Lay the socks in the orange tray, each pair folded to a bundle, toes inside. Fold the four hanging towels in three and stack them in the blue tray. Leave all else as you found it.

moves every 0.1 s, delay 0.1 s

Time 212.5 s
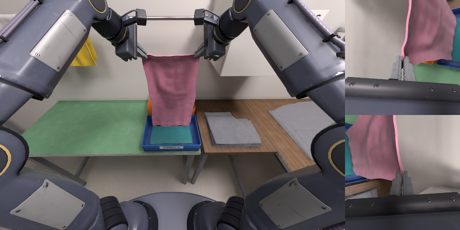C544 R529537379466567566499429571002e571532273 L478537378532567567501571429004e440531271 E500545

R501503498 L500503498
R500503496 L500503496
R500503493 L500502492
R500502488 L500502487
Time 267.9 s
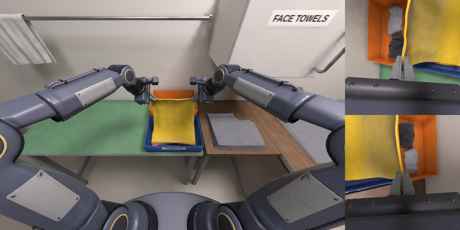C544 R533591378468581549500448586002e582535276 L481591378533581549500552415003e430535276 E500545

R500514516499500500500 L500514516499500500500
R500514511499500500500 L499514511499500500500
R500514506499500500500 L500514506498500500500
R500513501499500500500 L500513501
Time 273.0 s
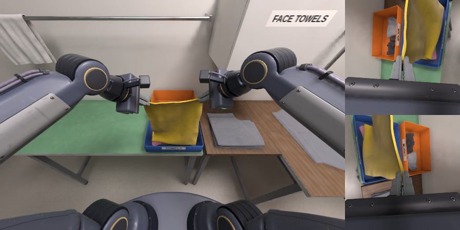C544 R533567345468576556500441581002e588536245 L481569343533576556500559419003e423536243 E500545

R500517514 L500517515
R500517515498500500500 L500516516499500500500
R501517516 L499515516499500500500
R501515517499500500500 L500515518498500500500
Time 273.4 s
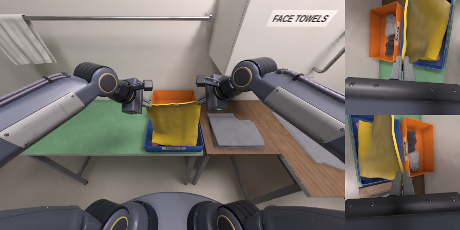C544 R532574351468578554500443582002e587535250 L481576349533578554500557418003e425535249 E500545

R500515518499500500500 L500514519
R500515521499500500500 L500514522499500500500
R500516523498500500500 L500513525499500500500
R500515524 L500513526
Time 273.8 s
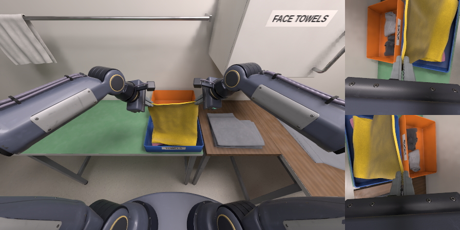C544 R533581359468579552500445583002e585534258 L481582358533579552500555417003e427534257 E500545

R500515525 L500513527499500500500
R501514525499500500500 L500513527499500500500
R501514525 L500513527499499500500
R500513524499501500500 L500512525499499500500
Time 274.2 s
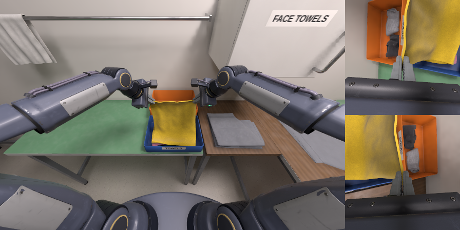C544 R533587370468580550500447585002e583534269 L481588369533580550500553415003e429534269 E500545

R500514522499501500500 L500512523499500500500
R500514518499500500500 L500512520499500500500
R500514515499500500500 L500512516499500500500
R500513510499500500500 L500512511498500500500
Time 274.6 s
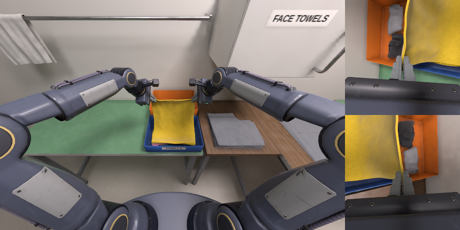C544 R533594380468581549500448586002e582536279 L481594379533581549500552415003e431536279 E500545

R500512506499500500500 L500512507
R500512502498500501500 L500512502499500500500
R500512498 L500512498499500500500
R500511496499500500500 L500511496
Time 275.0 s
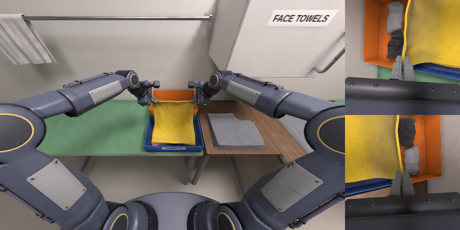C544 R533599383468582547500450587002e581537284 L481599383533582547500550414003e432537284 E500545

R500510494 L500510494498500500500
R500506495499500500500
L500502497
R500499499
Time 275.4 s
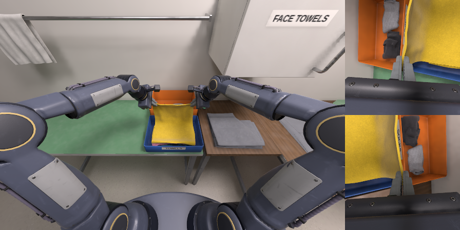C544 R533603382467582546500451587002e581537284 L481603382533583546500548413003e432537285 E500545

hold
hold
hold
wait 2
R500504496499500500500 L500504497499500500500
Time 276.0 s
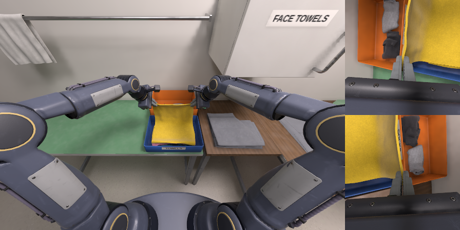C544 R533603382467583546500451587002e581537284 L481603382533583546500548412003e432537285 E500545

R500509494498500500500 L500509494498500500500
R500512491497500500500 L500512491497500500500
R500512489496500500500 L499511489497500500500
R500511486496500500500 L499511486497500500500
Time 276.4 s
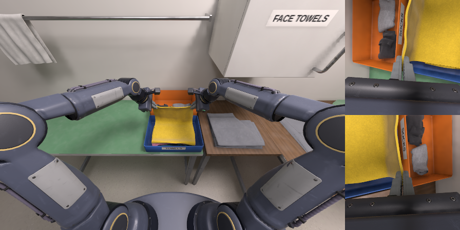C544 R533607379467584544500454589002e581537284 L481607379533584543500546411003e432537285 E500545

R500511484496500500500 L500511484496500500500
R500511482497500500500 L500511482496500500500
R500511481497500500500 L500511481496500500500
R500512480496500500500 L500511480496500500500
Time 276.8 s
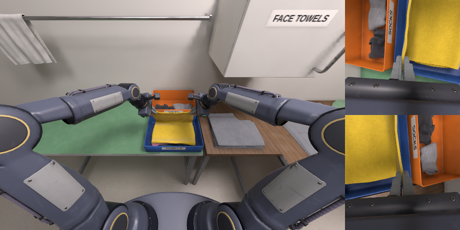C544 R533612373467586540500458591002e582537282 L481612373533586539500542409003e431537283 E500545

R500511480496500500500 L500512480496500500500
R500512481496500500500 L500512481496500501500
R500511482496500500500 L500511482497500501500
R500512484496500500500 L500512484497500500500
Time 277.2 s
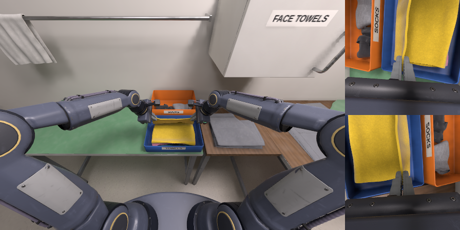C544 R533617365467588535500463593002e583536279 L481617365532588535500537407003e430536280 E500545

R500512484496500500500 L500513484496500500500
R500513484496500500500 L500513484495500500500
R500513484496500500500 L500513484496500500500
R500513484496500500500 L500513485496500500500
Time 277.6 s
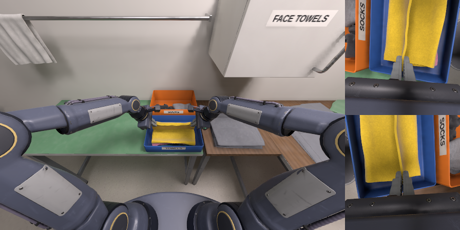C544 R533623359467590530501468595002e583536278 L481623359532590530500532405003e430536279 E500545

R500512485496500500500 L500513485496500500500
R500512486496500500500 L499512485496500500500
R500513486496499500500 L499512486496500500500
R500512487496499500500 L500511487496500500500
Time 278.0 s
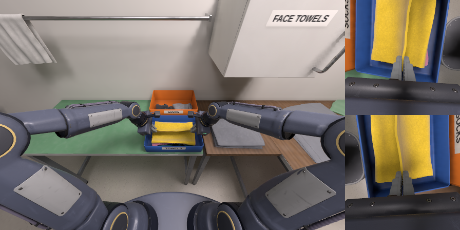C544 R533628353467591525501473596002e583536278 L481628353532591526500527404003e430536279 E500545

R500511488496500500500 L500511488496500500500
R500509490496501500500 L500510489496500500500
R500509491497500500500 L500509491497500500500
R500508491498500500500 L500508492497500500500
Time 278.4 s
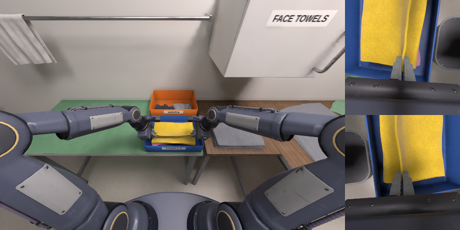C544 R533633349467592520501479598002e583536279 L481633349532592520500522402003e430536279 E500545

R500508492498500500500 L500508492
R500507493497500500500 L500507492498501500500
R500507494 L500506494498500500500
R499504496 L500504496498500500500
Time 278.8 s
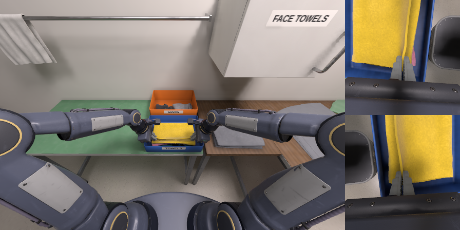C544 R533636346467593517500482598002e584537280 L481636346533593518500519402003e430536280 E500545

hold
R500499499
hold
R500499499
R500500498 L500500498
R500500497500500500510 L500500498500500500510
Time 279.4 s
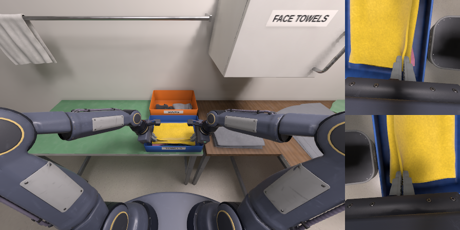C544 R533637345467593517500482598002e583537280 L481637346533593517500518402003e430537281 E500545

R500500498500500500505 L500500498500500500505
R500500499500500500509 L500500498500500500508
hold
R500499499
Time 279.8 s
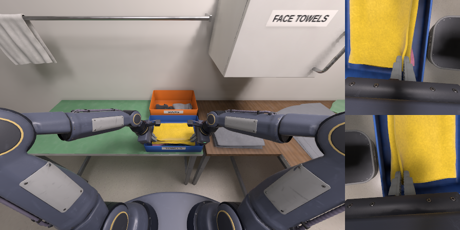C544 R533637345467593517500482598005e584537280 L481637345533593517500518402006e430537281 E500545

hold
R500499499500500500505 L500499500500500500506
hold
R500499499 L500499499
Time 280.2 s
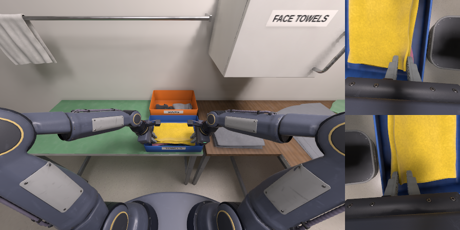C544 R533637345467593517500482598016e584537280 L481637345533593517500518402017e430537281 E500545

R500495500 L500495499
R500489500 L500489500
R500483500 L500483501
R500478502500500500504 L500478502500500500504
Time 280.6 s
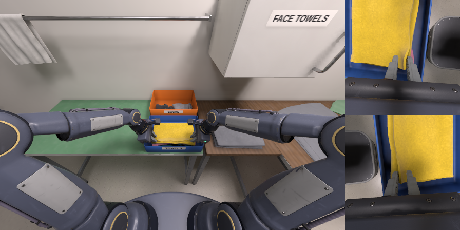C544 R533634345467593517500482598016e584536279 L481634345533593517500518402017e429536280 E500545

R500474505502500500500 L500474505502500500500
R500473509504500500507 L500472509504500500507
R500471513505500500500 L500471512505500500500
R500468516505500499504 L500468516506500500511
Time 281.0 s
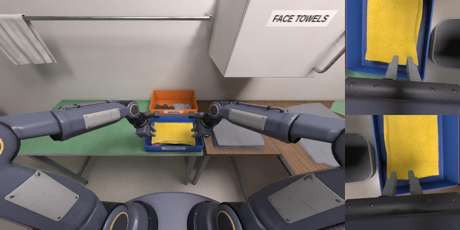C544 R533624348467592520500479598023e584535274 L481624349533592520500521402023e429535275 E500545

R500468519508501498500 L500469519508499501500
R500468522512501497504 L500468522512499503504
R500469523514501497500 L500468524514499504500
R500467526515502496504 L500467526515498504504
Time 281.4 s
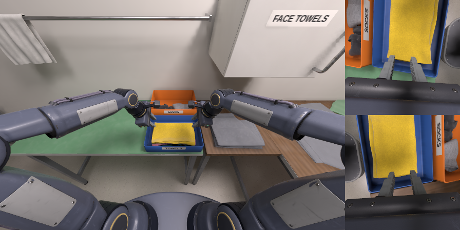C544 R533611357470590532500466594031e584535271 L481611357530590533500534406032e429534272 E500545

R500467529515502496500 L500468529515498503500
R500469529514502496500 L501469529514499503500
R500480519509501498500 L500480519509499502500
L500492506
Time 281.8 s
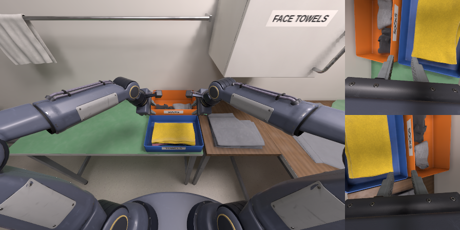C544 R533598368476583550500448586035e583534271 L481598369525583550500552414036e430534272 E500545

R500498500
hold
hold
hold
B500501500
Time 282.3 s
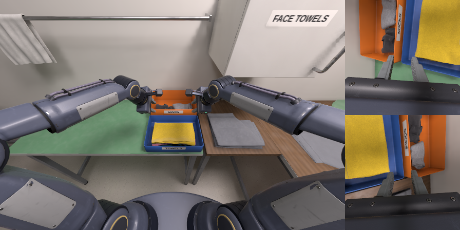C544 R533597369476582551500447585035e583534271 L481597369524582551500553415036e430534272 E500545

B500505500
B500511500
B500517500
B500523500
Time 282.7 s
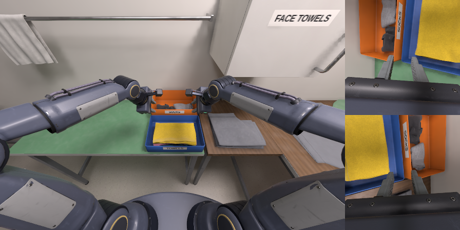C544 R532598369476582551500447585035e583534271 L481597369524582551500553415036e431534272 E500545

B500529500
B500535500
B500540500
B500545500
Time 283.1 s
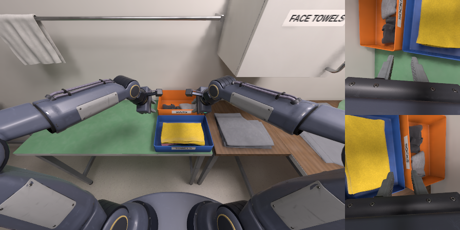C544 R533597369476582551500447585035e584534271 L481597369524582551500553415036e432534272 E500545

B500550500
B500556499
B500558500
B500564500
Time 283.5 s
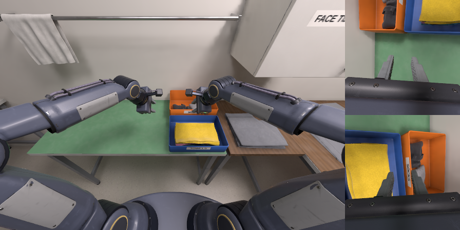C544 R533597369476582551500447585035e585534271 L481597369524582551500553415036e433534272 E500545

B500567500
B500569499
B500572500
B500575500
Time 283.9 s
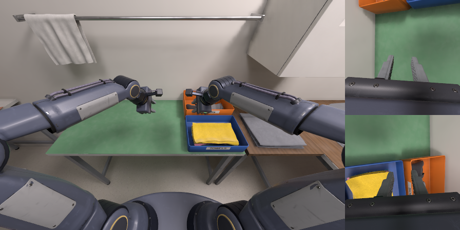C544 R533597369476582551500447585035e586534271 L481597369524582551500553415036e434534272 E500545

B500576500
B499578500
B499576500
B500576499
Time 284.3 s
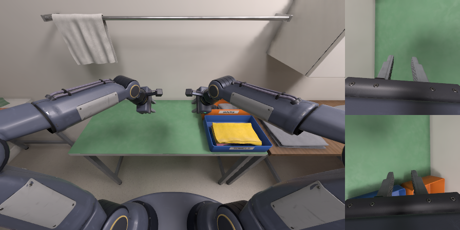C544 R533597369476583551500447585035e587534271 L481598369524582551500553415036e434534272 E500545

B500578499
B500578500
B500575500
B500574500
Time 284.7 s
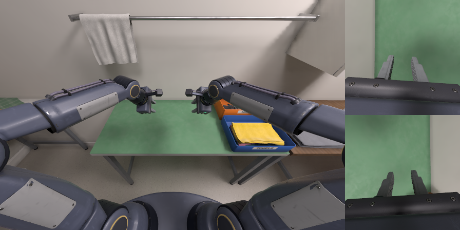C544 R533597369476582551500447585035e587534271 L481597369524582551500553415036e434534272 E500545

B500571500
B500569500
B500564500
B500561500
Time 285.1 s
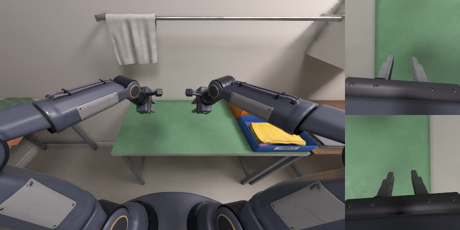C544 R533597369476582551500447585035e586534271 L481597369524582551500553415036e434534272 E500545

B500558500
B500555500
B500549500
B500544500
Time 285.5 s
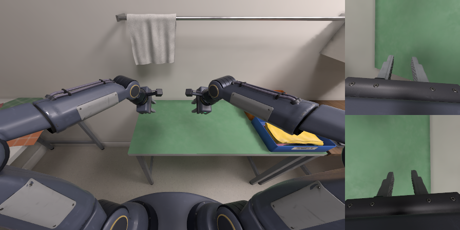C544 R533597369476583551500447585035e586534271 L481597369525582551500553415036e433534272 E500545

B500539500
B500532500
B500527499
B500522499
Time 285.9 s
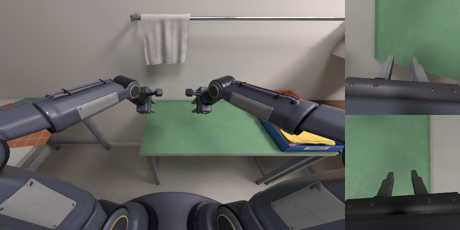C544 R533597369476583551500447585035e584534271 L481597369524582551500553415036e432534272 E500545

B500516500
B500510500
hold
hold
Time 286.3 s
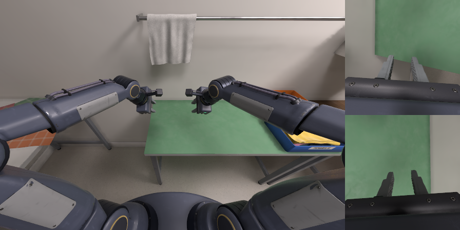C544 R533597369476582551500447585035e583534271 L481597369524582551500553415036e431534272 E500545

hold
hold
hold
R497496508507498501500 L499495508507501499500
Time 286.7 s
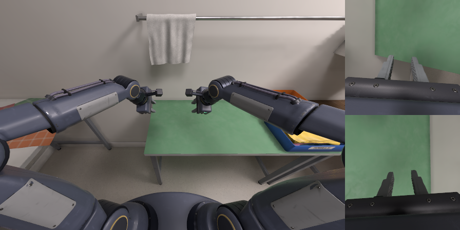C544 R533597369476582551500447585035e583534271 L481597369524582551500553415036e430534272 E500545

R494492518514496502500 L498492517514503498500
R493490522517496503500 L496490521517503498500
R493490522518496503500 L496490521518503498500
R493490521518496504500 L497489521518503497500
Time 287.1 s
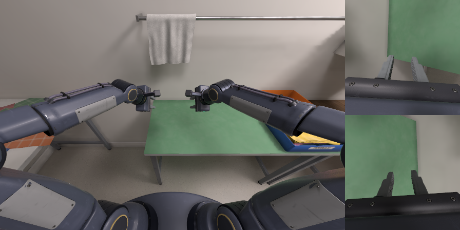C544 R530595376471571564498433574035e583534271 L480595376528571564499567426036e430534271 E500545

R493490520518495504500 L498489520518503497500
R494489520518495503500 L498489520518503497500
R494489519518496503500 L498489519518503498500
R495488519518496503500 L498489519517503498500
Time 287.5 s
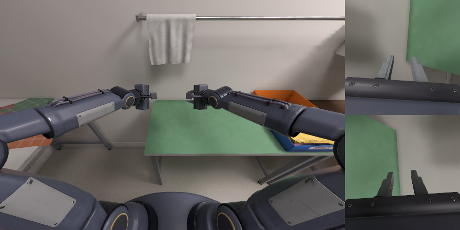C544 R528591385463551577498416555035e583535273 L479590385534551579499584446036e429534271 E500545

R495488518518495503503 L499489518517503498503
R497489518517495503500 L500489518518503497500
R497489517517496503500 L501489517518503497500
R498488517518499503500 L500489517517501498500
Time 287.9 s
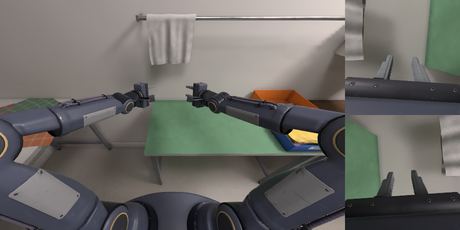C544 R526586393456529585499405532035e583536279 L479586393539529587500595468039e429535275 E500545

R498488517518501502500 L499489517518500499500
R500488517518502501500 L499489517518499500500
R501488517517503500500 L499489516517498500500
R500488516517503500500 L500489516517498500500
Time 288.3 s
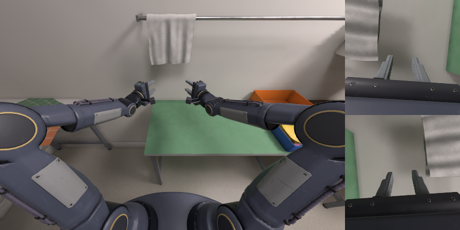C544 R525582401456506590501400507038e579537286 L479582401539507592501600492039e432537283 E500545

R500488516518503501500 L500489516518498499500
R500488516518502501500 L500490515518498499500
R500488515517502501500 L499489515518498499500
R500488514517503501500 L499489514517499500500
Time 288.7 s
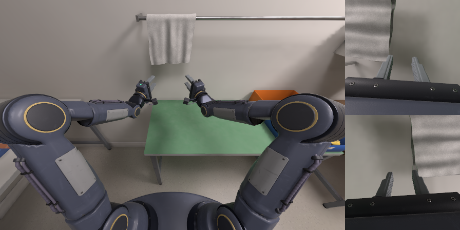C544 R525577408459483590502402482038e575541296 L479578408536483592501598518039e435540293 E500545

R500488513517503501500 L500489514517499500500
R501488514518503501500 L500490514517498499500
R501488514518503500500 L501490513518498499500
R501489513517502500500 L500490513518499500500
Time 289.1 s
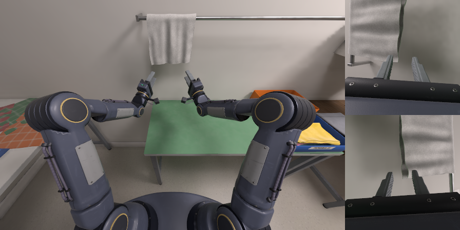C544 R525572414463461584502409459038e572546306 L479574414534461586501591541039e438546304 E500545

R500488512517502501500 L500490512517499500500
R500488511517502501500e495523526 L500490512517499499500
R500489510516503501500 L501491511516498499500
R501493506510502501500 L501495506510499500500
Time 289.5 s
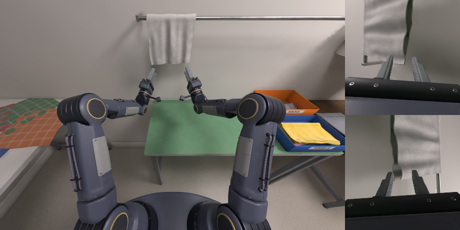C544 R525568420466442574501422438038e569555316 L479570420533441574500578562039e441555316 E500545

hold
R500497498501500500500 L499498498501500500500
L500498498
L500498500
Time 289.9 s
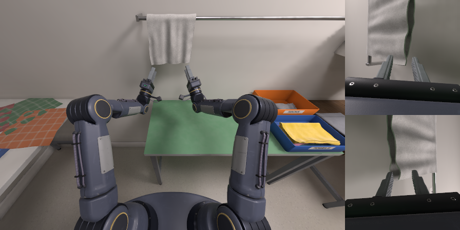C544 R525567421467437570500426433038e568558320 L479569421532437570500574567039e443558319 E500545

R500494503 L501494504
R500489507 L501490509
R499487509 L501488511
R499488509 L500488511
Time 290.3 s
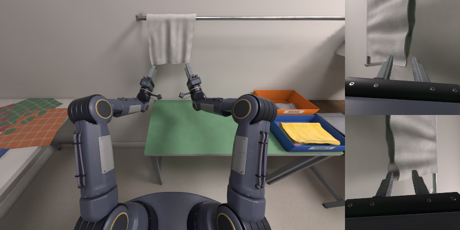C544 R525564423467437570500426433038e567558320 L479567423532437570500574567039e443559320 E500545

R500488508 L500489510
R501490508 L500491508
R501492507 L501492507
R500493506 L500493506
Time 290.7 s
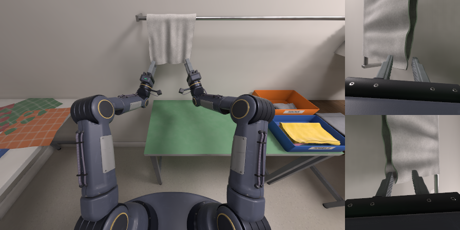C544 R525560427467437570500426433038e567559320 L479563428532437570500574567039e444560321 E500545

R500495503 L500495503
hold
R500499499
hold
R500499499500500500480 L500499499500500500480
hold
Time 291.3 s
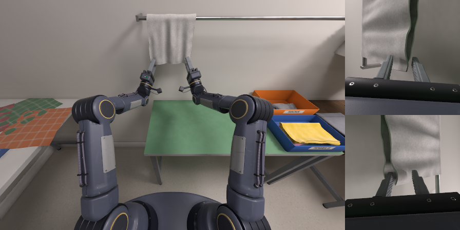C544 R525558429467437570500426433038e566559321 L479562429532437571500574567039e444560321 E500545

hold
hold
hold
hold
R500499499500500500491 L500499499500500500491
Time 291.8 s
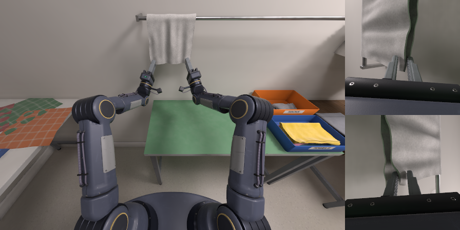C544 R525558429467437570500426433018e566559321 L479562429532437571500574567019e444560321 E500545

R500499499500500500491 L500499499500500500491
R500499499501500500495 L500499498501500500495
R500500498501500500495 L500499498501500500495
R500500499500500500495 L500499499
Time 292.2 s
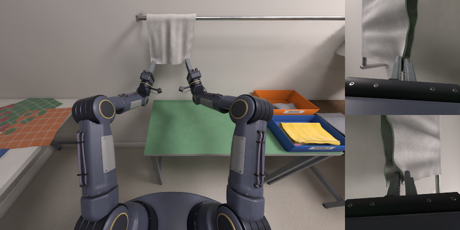C544 R525558429467437570500426433009e566559321 L479561429532437570500574567004e444560321 E500545

hold
hold
hold
hold
